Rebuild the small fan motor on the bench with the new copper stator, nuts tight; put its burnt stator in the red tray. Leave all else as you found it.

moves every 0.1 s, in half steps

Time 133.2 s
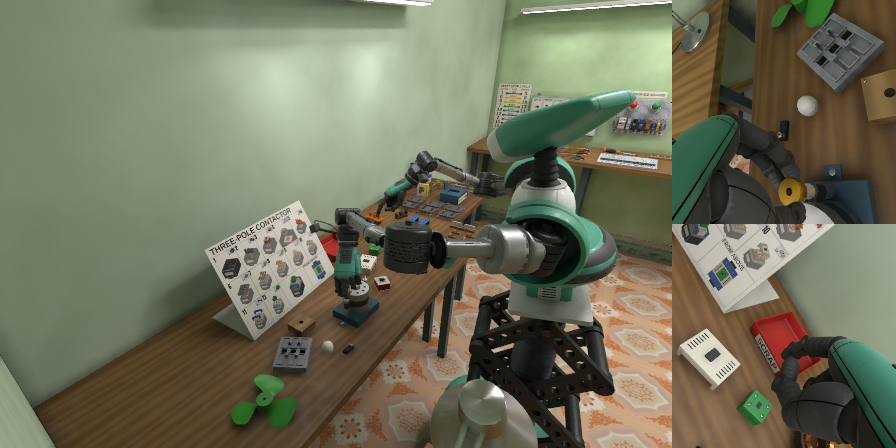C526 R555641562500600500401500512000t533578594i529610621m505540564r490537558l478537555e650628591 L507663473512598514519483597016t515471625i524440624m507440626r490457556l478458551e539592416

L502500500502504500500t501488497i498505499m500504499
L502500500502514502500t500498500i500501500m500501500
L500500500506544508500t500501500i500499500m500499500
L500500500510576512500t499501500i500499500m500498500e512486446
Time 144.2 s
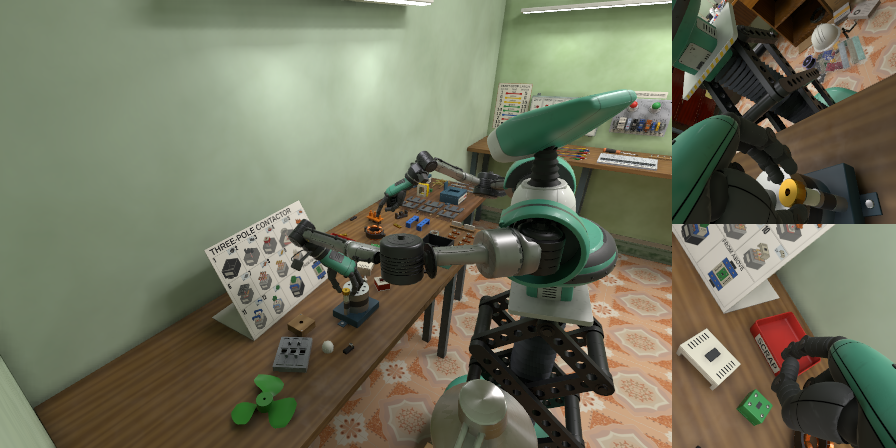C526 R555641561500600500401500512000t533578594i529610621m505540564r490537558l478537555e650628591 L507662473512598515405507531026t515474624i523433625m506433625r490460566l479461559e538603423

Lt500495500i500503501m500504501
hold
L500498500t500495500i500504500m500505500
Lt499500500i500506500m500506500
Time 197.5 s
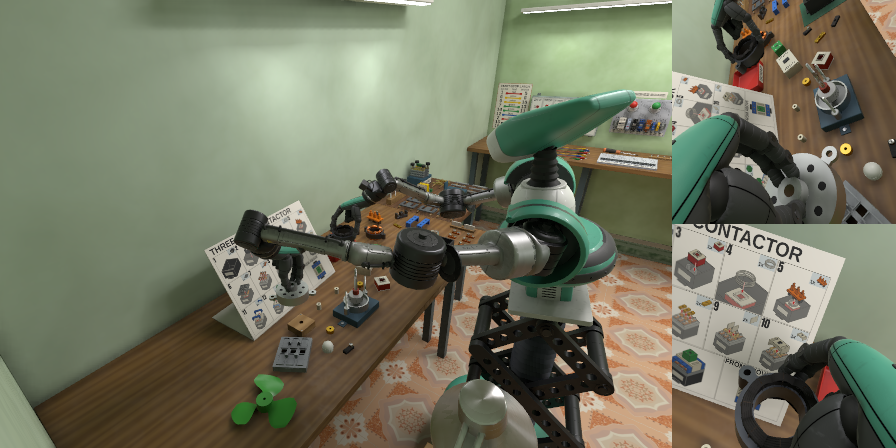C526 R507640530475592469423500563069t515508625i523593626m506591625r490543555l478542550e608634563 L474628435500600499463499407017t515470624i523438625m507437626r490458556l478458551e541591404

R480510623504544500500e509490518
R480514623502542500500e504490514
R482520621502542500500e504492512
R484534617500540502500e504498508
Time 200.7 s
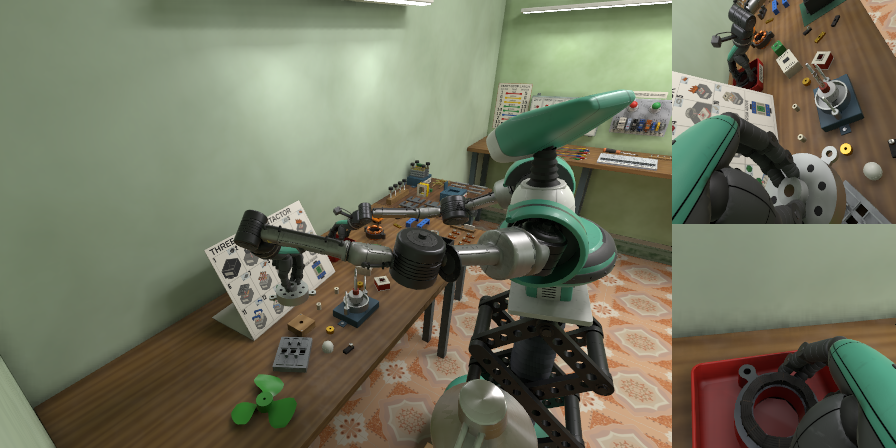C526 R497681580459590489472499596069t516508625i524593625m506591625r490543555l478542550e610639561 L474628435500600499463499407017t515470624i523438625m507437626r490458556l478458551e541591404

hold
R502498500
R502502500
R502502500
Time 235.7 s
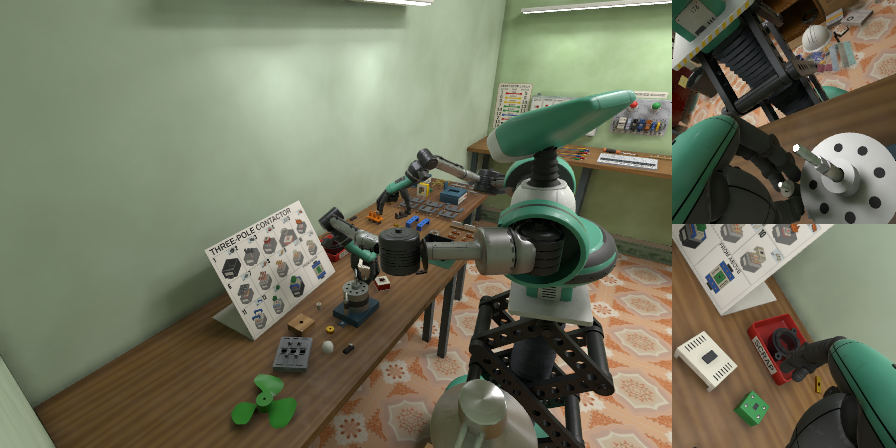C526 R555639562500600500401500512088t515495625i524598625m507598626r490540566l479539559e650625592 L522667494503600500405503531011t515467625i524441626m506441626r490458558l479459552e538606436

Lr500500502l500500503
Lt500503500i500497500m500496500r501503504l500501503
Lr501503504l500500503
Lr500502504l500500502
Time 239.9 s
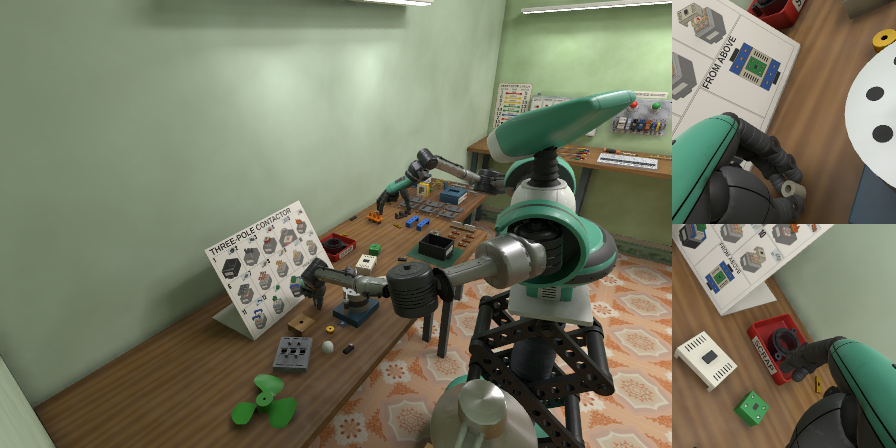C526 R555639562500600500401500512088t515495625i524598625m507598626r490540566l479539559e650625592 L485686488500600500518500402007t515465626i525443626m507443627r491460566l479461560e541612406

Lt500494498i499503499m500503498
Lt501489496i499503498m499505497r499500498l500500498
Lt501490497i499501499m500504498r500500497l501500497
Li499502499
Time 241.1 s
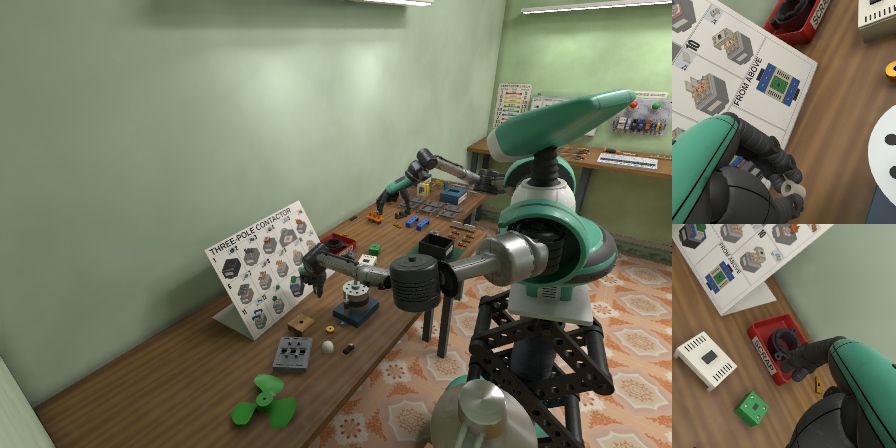C526 R555639562500600500401500512088t515495625i524598625m507598626r490540566l479539559e650625592 L486671487499600500524500403006t515464625i524443626m507443626r490459559l479460554e541603401

L543410470500444500500t500491497i499505498m499505498
L553430466500432498500t500490497r500499499l500499499
L557456466500426498500r500499498l500499498
L557478466500424498500t501490497e526508455
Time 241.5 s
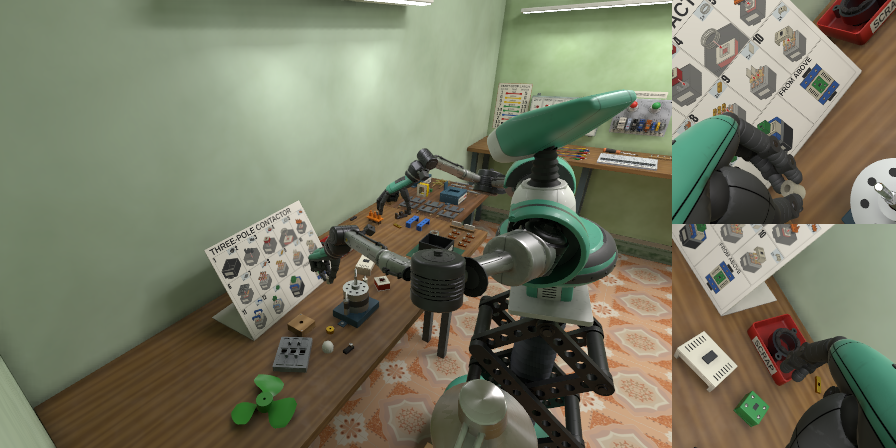C526 R555638562499600500401500512088t515495625i524598625m507598626r490540566l479539559e650625592 L496656481499600499564500423006t515464624i524444625m506443626r490458558l478459552e548593388

L555492466502422500500r500499498e519524467
L549500466500426500500
L541504471500438500500
L525506483500464498500
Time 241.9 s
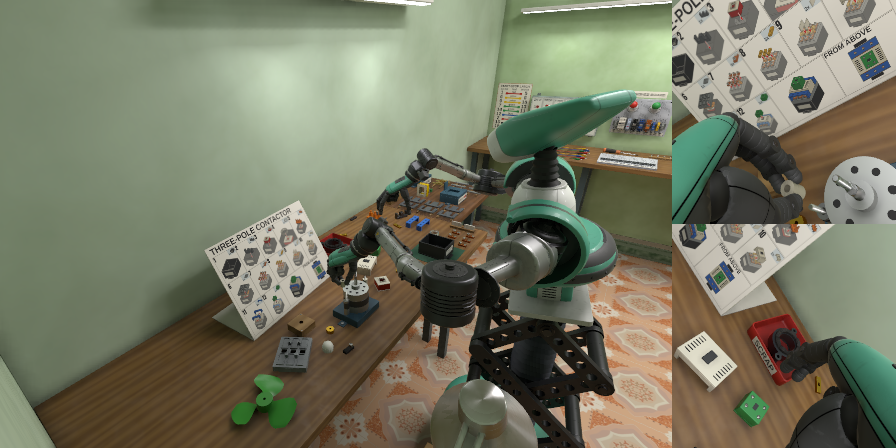C526 R555638562500600500401500512088t515495625i524598625m507598626r490540566l479539559e650625592 L506655474498600500593502463006t515464624i524444625m506443626r490457556l478458551e551596383

hold
L500502500498498498500t501491497
Lt501493498i499504499m500504498
Lr500500501l500500501
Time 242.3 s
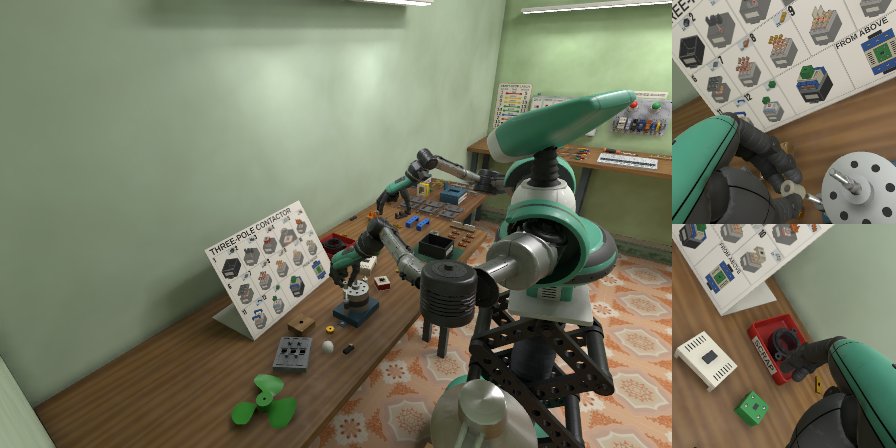C526 R555639562500600500401500512088t515495625i524598625m507598626r490540566l479539559e650625592 L507655474499600500595501469006t515464624i524443625m506443626r490457556l478458551e551596383

Lr500500502
Lm500504499l501501501
L502502500
hold
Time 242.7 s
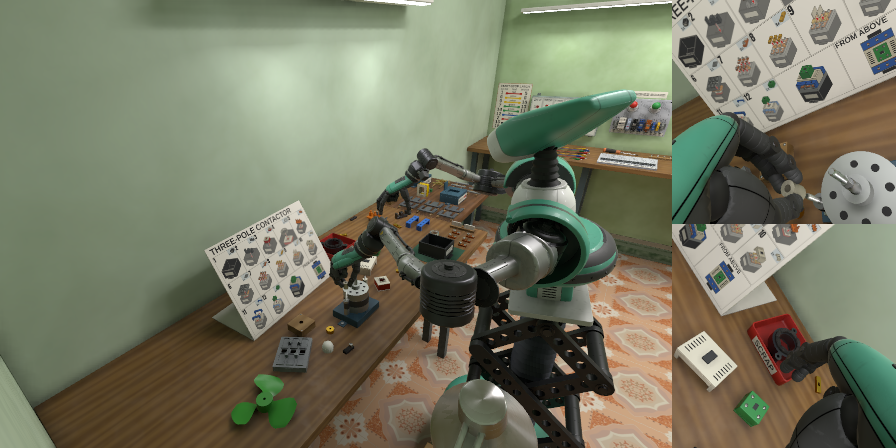C526 R555639562500600500401500512088t515495625i524598625m507598626r490540566l479539559e650625592 L507655474499600500595501469006t515464624i524443626m506443626r490457558l479459552e551596383

hold
hold
L500504500500500502500
L502510502500500506500
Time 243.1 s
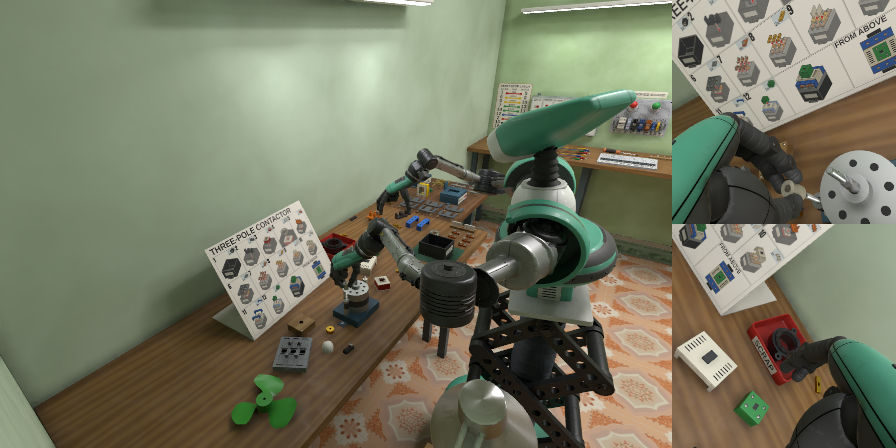C526 R555639562500600500401500512088t515495625i524598625m507598626r490540566l479539559e650625592 L507656474498600500595502469006t515464624i524443626m506443626r490457558l479459552e551597383

L502514502
L500514500
L500516500
L500516500
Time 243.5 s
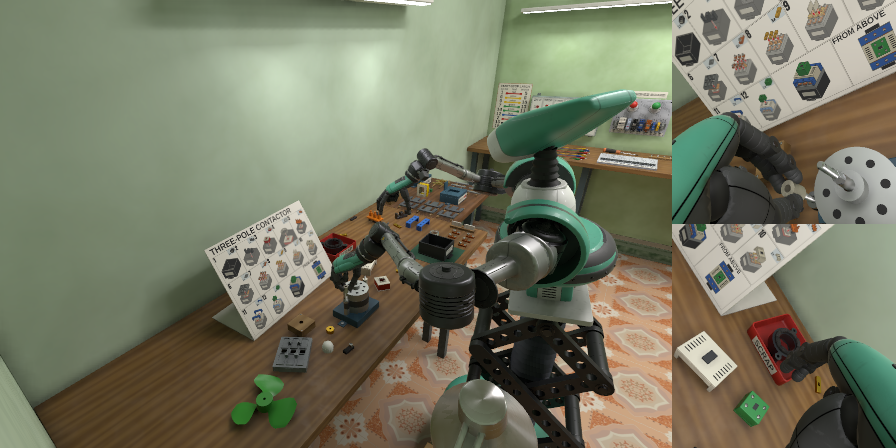C526 R555639562500600500401500512088t515495625i524598625m507598626r490540566l479539559e650625592 L507659474496600500595503469006t515464624i524443626m506443626r490457558l479459552e551598383

hold
hold
hold
L500512498
L500526498
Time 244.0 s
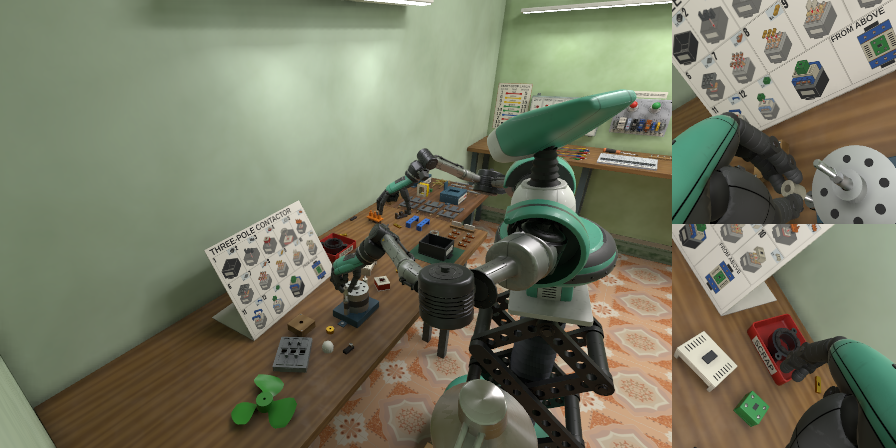C526 R555638562499600500401500512088t515495625i524598625m507598626r490540566l479539559e650625592 L507661474496600500595503469006t515464624i524443626m506443626r490457558l479459552e550598383

L500534498
L500530500
L500518500
hold
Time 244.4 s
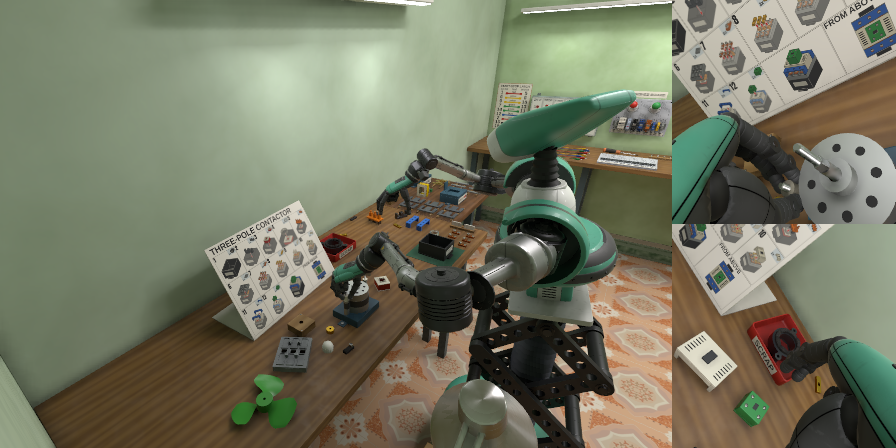C526 R555639562500600500401500512088t515495625i524598625m507598626r490540566l479539559e650625592 L507667474496600500595503469006t515464625i524443626m506443626r490457558l479459552e550600384

hold
Lt500495499i499503499m500503499
Lt500498500i500501500m500501500
Lt500501500i500499500m500499500
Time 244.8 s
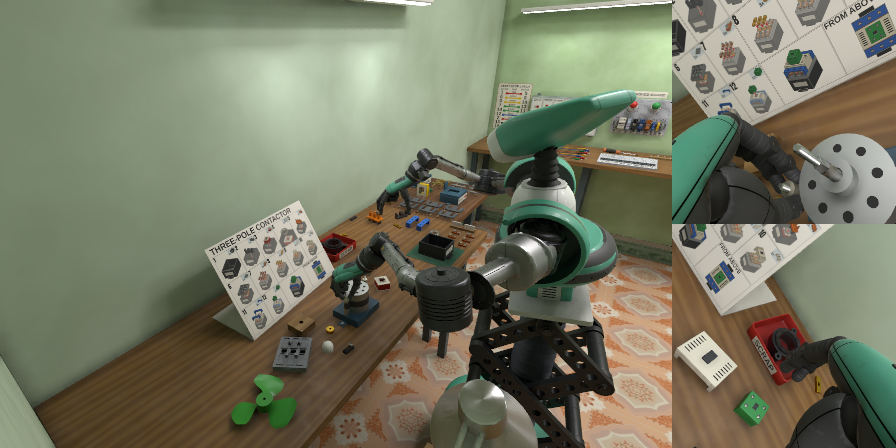C526 R555639562499600500401500512088t515495625i524598625m507598626r490540566l479539559e650625592 L507667474496600500595503469007t515465625i524443626m506443626r490457558l479459552e550600384

Li500498500m500498500
Lt500502500i500498500m500498500
Lt500502500i500497500m500497500
Lt500505500i500494500m500494500r500501501l500500501
Lm500494499r500500503l500502503
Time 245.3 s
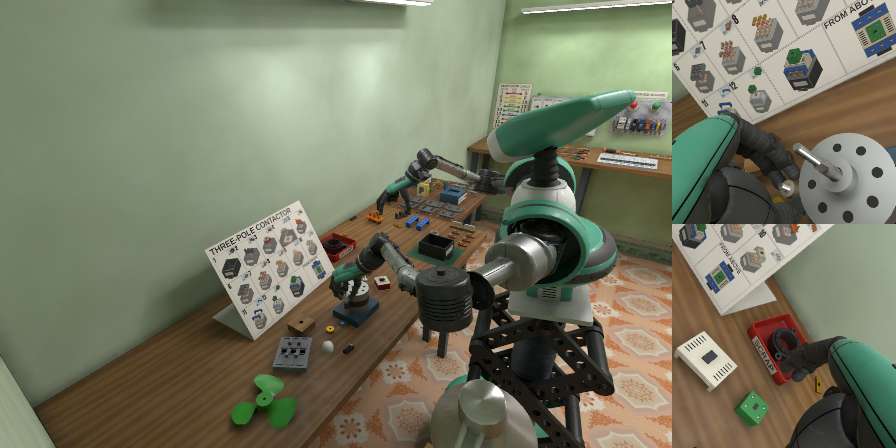C526 R555639562500600500401500512088t515495625i524598625m507598626r490540566l479539559e650625592 L507667474496600500595503469017t515469625i524438626m506437626r490458559l479459553e550600384

Lm500497499r500499504
Lr500500504l501502503
Lr500500502l500500502
Lr500500502l500500502
Lr500500502l500500502
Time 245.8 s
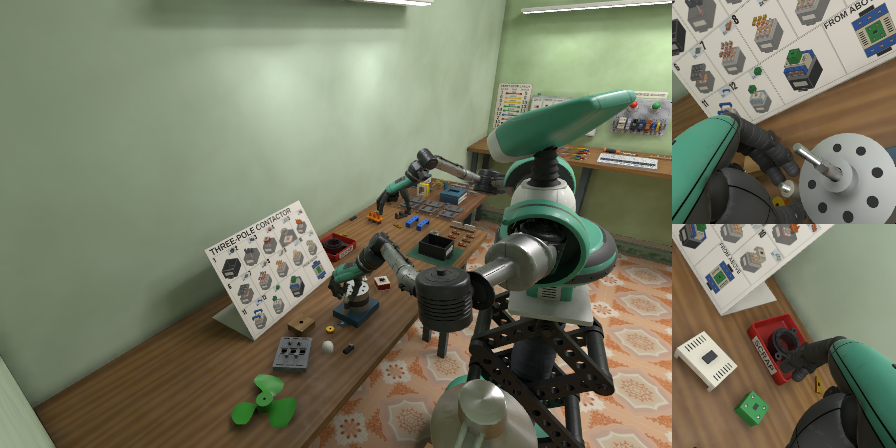C526 R555639562500600500401500512088t515495625i524598625m507598626r490540566l479539559e650625592 L507667474496600500595503469021t515471625i524435626m506436625r490458564l479461558e550600384

hold
L500492500r500501501l500500502
L500464498500502500500
L496436494500508500500e512478486
L479442479496534498500r500501501
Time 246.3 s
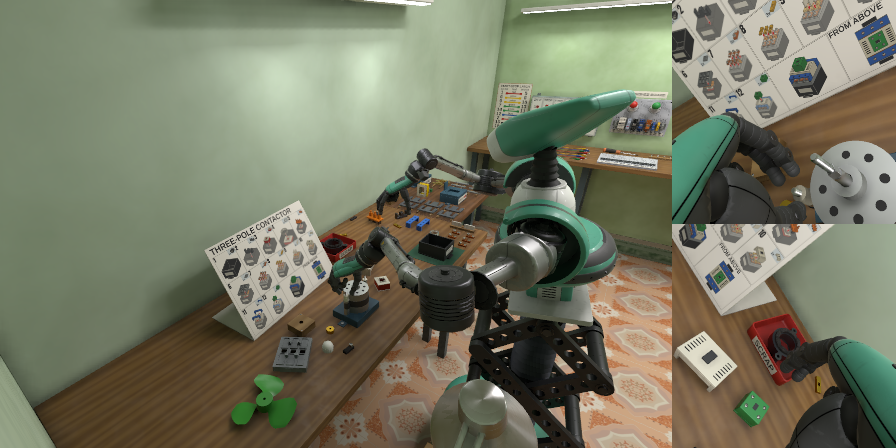C526 R555639562500600500401500512088t515495625i524598625m507598626r490540566l479539559e650625592 L507660473496600500594503467021t515471625i524435626m506436625r490458565l478461559e551598382

L463464461494562498500
L452504452494574496500
L452546452494574496500
L457578459494566498500
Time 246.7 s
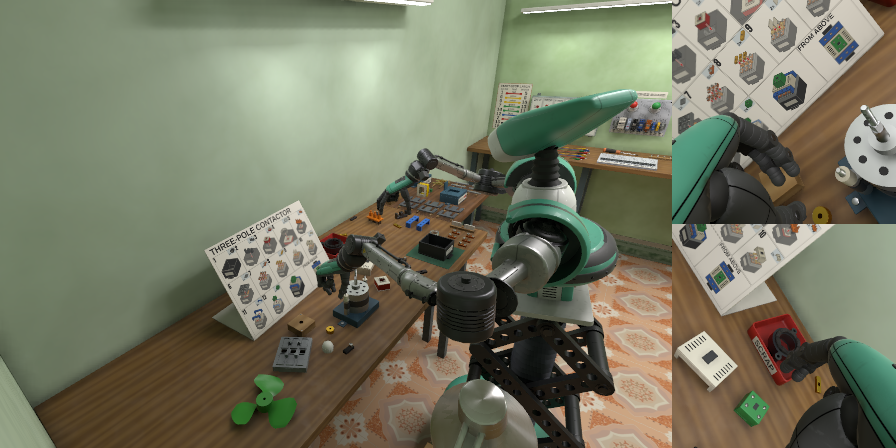C526 R555638562499600500401499512088t515495625i524598625m507598626r490540566l479539559e650625592 L499660465499600496569498427021t515471625i524435626m506436625r490459566l478461559e556599376

L469580473498546500500
L484562487498526500500
L496532494
hold
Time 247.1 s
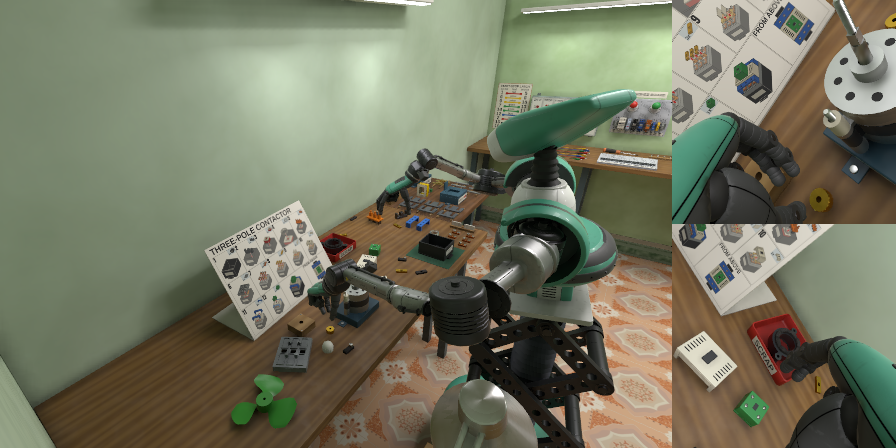C526 R555639562500600500401500512088t515495625i524598625m507598626r490540566l479539559e650625592 L494673461498600495551496414021t515471625i524435626m506436625r490459566l478461559e555602377

hold
hold
L502524498t500503500i500497500m500497500
L502546498502500502500t500505500i500495500m500495500e494504506
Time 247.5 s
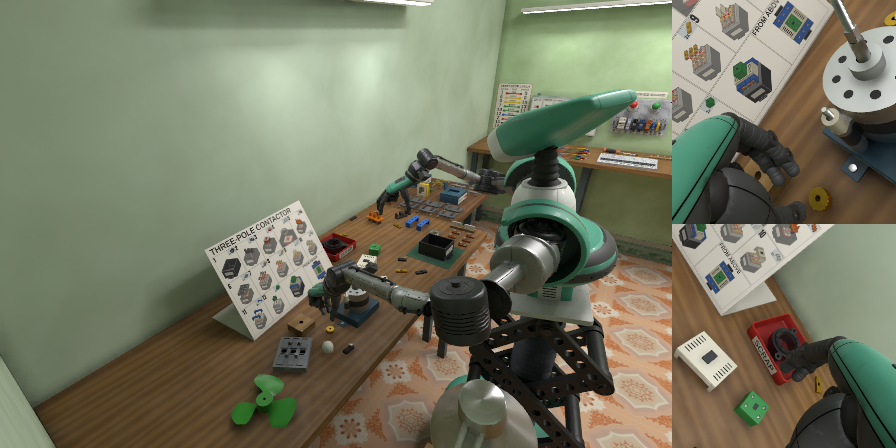C526 R555638562499600500401500512088t515495625i524598625m507598626r490540566l479539559e650625592 L494675460498600495551496414022t515472625i524435626m506435625r490459566l478461559e555602378

L502554500
L500546502
L502538500
L502530498
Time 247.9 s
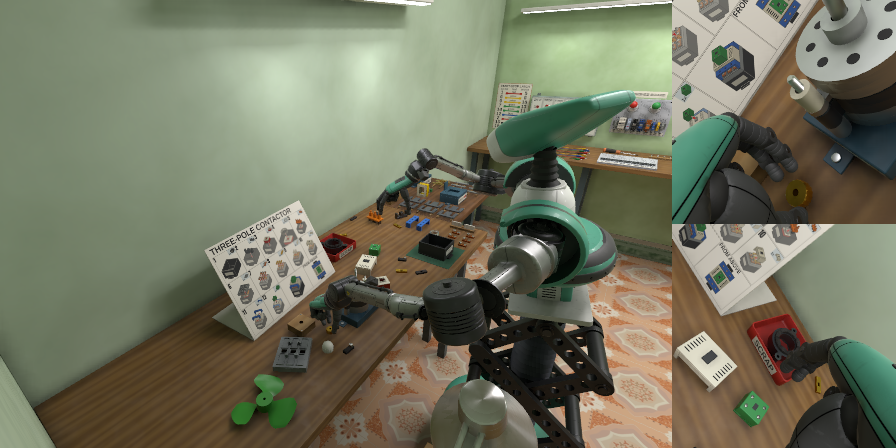C526 R555639562500600500401500512088t515495625i524598625m507598626r490540566l479539559e650625592 L495684460498600496551497414030t515476625i524431626m506431625r490459566l478461559e553604379

L500516500
hold
hold
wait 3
L500498500
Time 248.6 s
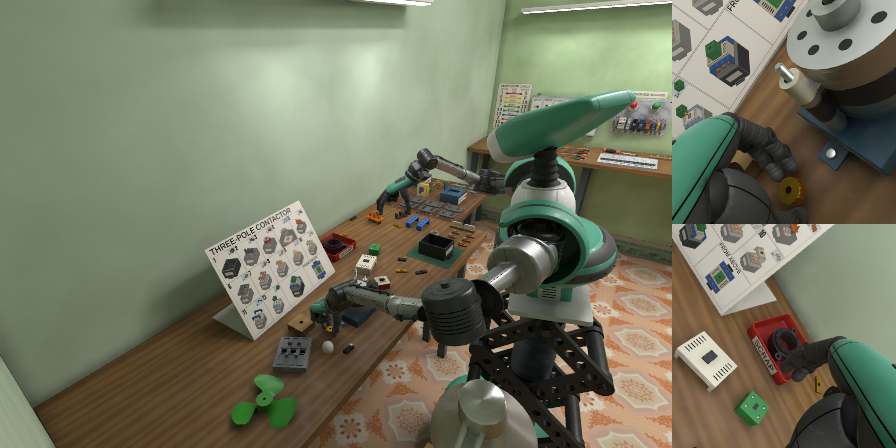C526 R555639562500600500401500512088t515495625i524598625m507598626r490540566l479539559e650625592 L495687460497600496551498414031t515476625i524430626m506431625r490459566l478461559e553604380

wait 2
L500498500t500492500i499507500m500505500
hold
Lt500492499i500508499m500505500
Lt500498499i500503499m500505500
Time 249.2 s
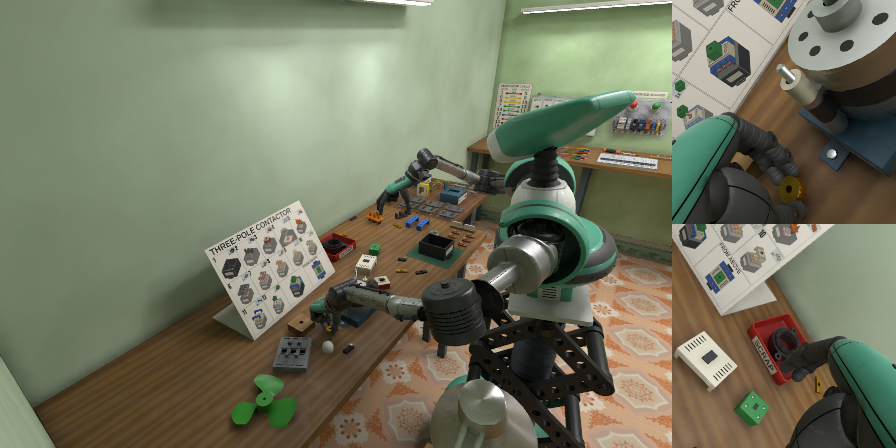C526 R555639562500600500401500512088t515495625i524598625m507598626r490540566l479539559e650625592 L494687460497600496551498414020t515470625i524436626m506435625r490459566l478461559e553604380

Lm500505500
Lt501496499i499503499m500501499
Lt501490498i499504499m500501499r500500499l501499499
Lr500500497l501500497
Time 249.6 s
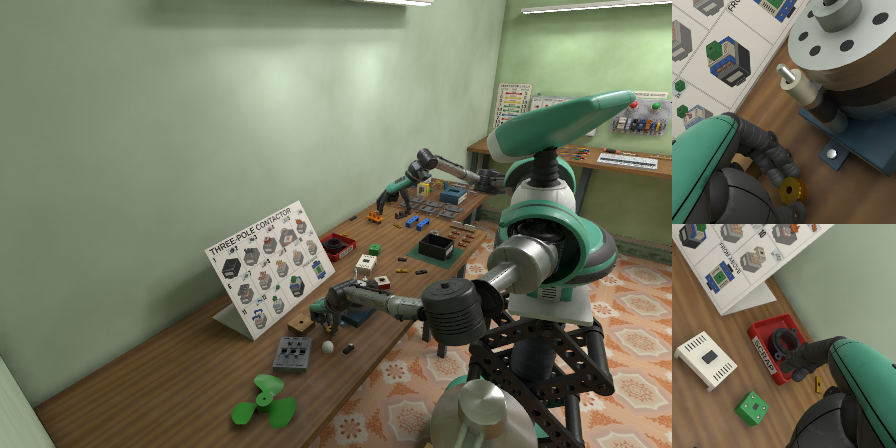C526 R555639562500600500401500512088t515495625i524598625m507598626r490540566l479539559e650625592 L494687460497600496551498414019t515470625i524437626m506437625r490459566l479461559e553604380

Lt501492498m500502499l501500497
Li500505499r500500497l500500497
Lr500500497
hold
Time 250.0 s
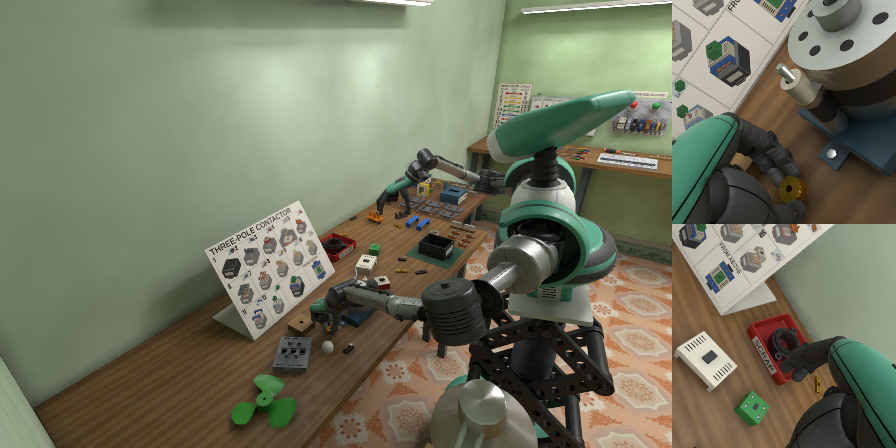C526 R555639562500600500401500512088t515495625i524598625m507598626r490540566l479539559e650625592 L494687460497600496551498414018t515469624i524437626m506436625r490459562l479461556e553604380

Lr500499497l500499498
L500482500
L500452500
L502420502500488500500
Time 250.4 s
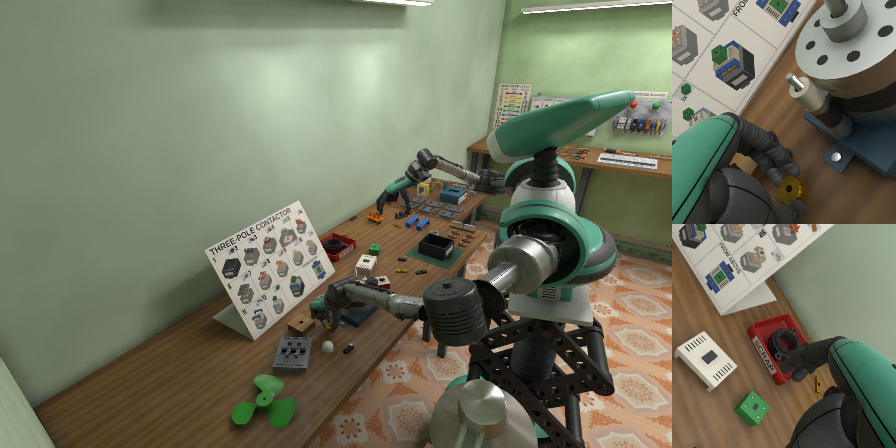C526 R555639562500600500401500512088t515495625i524598625m507598626r490540566l479539559e650625592 L494683461497600496551498414018t515469624i524437626m507436625r490458559l479460554e554603379

L506400502500468500500
L510402508502446500500
L512428512502428500500t501492498i499506498m500503499r499499499l500499499
L512452514504416498500t501491497m500504498r499499498e487482516
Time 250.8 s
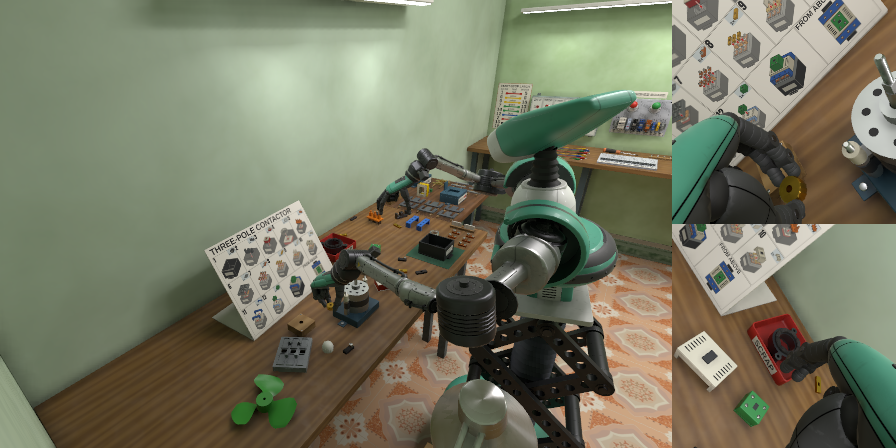C526 R555638562499600500401500512088t515495625i524598625m507598626r490540566l479539559e650625592 L496666462498600496572499431018t515469624i524437626m507436625r490458559l479460554e557600376

L513458516504406500500l500499498
L515462518504402500500t501490498r500499498
L515468518502400500500
L515476518502398498500m499503499e449480584
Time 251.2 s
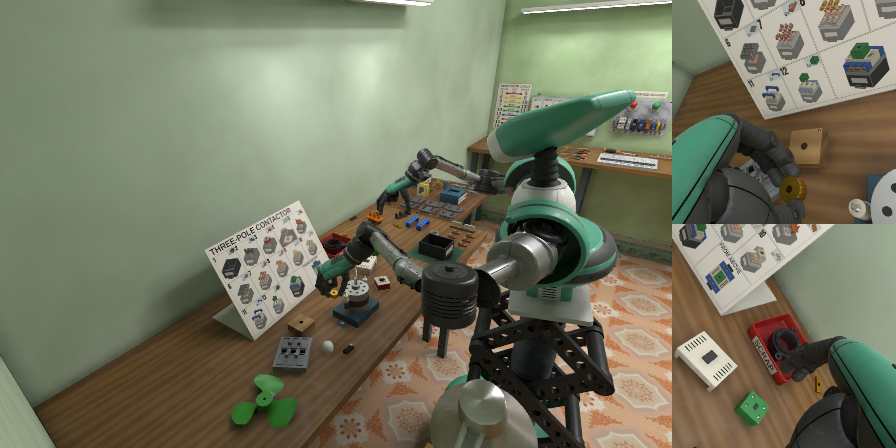C526 R555639562500600500401500512088t515495625i524598625m507598626r490540566l479539559e650625592 L498657465500600499600500490018t515470624i525437626m507437625r490457557l478459552e550597384

L515486518502398498500e451482592
L517492517500400496500e455492600
L517498517500400496500e463500595
L517498517500400494500e471488599
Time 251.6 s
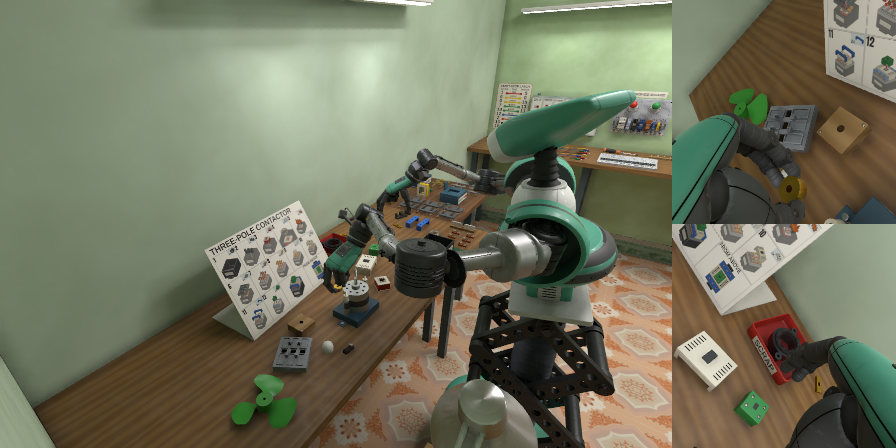C526 R555639562500600500401500512088t515495625i524598625m507598626r490540566l479539559e650625592 L502654469501600501576499565017t514469625i525437626m506437625r490457556l478459551e541594403

L517500517500400494500e481464599
L517498517500400494500e493444592
L517498517500400494500e501444588
L515498516500404494500e505460574
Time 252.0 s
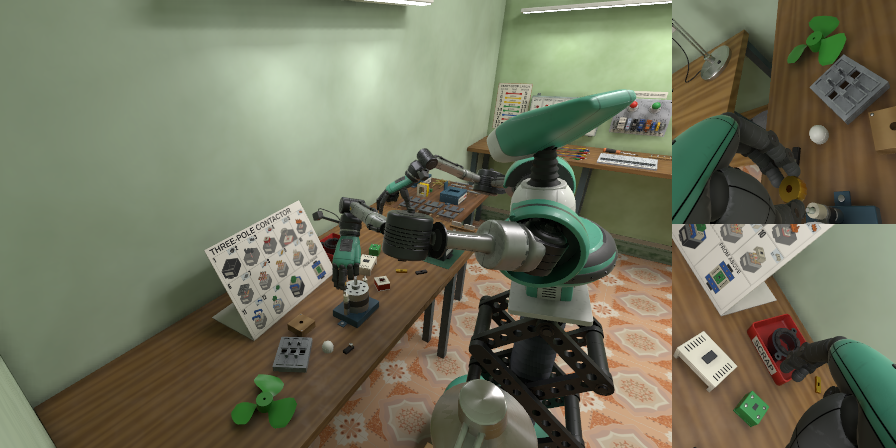C526 R555638562499600500401499512088t515495625i524598625m507598626r490540566l479539559e650625592 L505654472503600503514497599017t514469625i525437626m506437625r490457556l478459551e539585421

L510508514500422496500e504482556
L506512510500444496500e503496534
L504508504502472498500e498504514
Le498504502
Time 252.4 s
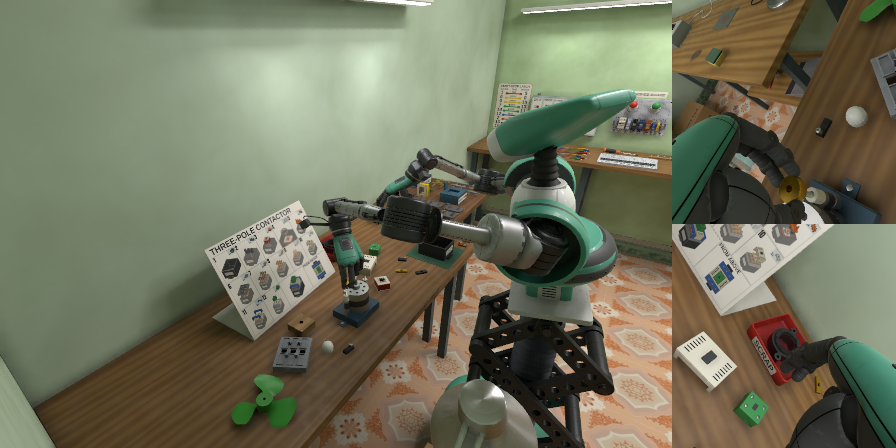C526 R555638562499600500401500512088t515495625i524598625m507598626r490540566l479539559e650625592 L506655474503600504472497596017t514469625i525437626m506437625r490457556l478459551e540583429

Lt501493498m501502500
Lr500500501
L500502500r500501501l501500501
L500508498
